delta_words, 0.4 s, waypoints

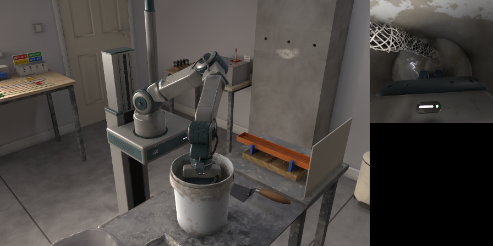R 39 640 776, 0 97 -26, -100 0 2, 11. Base. Camera 1567, -1 42 91, 100 2 0

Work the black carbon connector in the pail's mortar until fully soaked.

R right 2 down 2 away 34 tipaway 11 open 21 B500500500
